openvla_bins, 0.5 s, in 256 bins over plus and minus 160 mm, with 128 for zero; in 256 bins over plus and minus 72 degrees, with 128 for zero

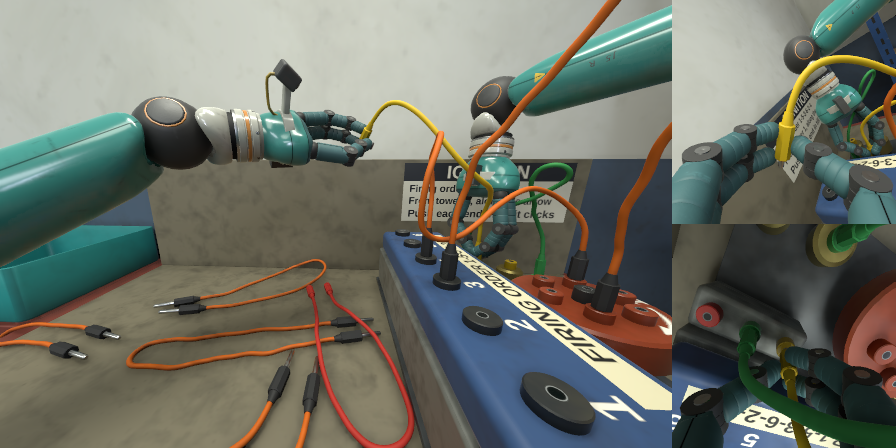R 236 40 379, -8 99 10, 48 13 -87, 0, tips 0 -10 145, 12 9 147, -12 6 145. L 35 -128 342, 89 -14 43, 38 73 -56, 8, tips 0 13 145, 12 -11 147, -12 -13 146. Base. Head -4 13. Camera 1073, 0 -97 -23

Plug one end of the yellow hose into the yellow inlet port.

128 128 128 128 128 128 0 128 132 126 128 129 130 128 129 129 128 127 128 128 128 128 0 128 128 128 128 128 128 128 127 129 128 128 128 128 128
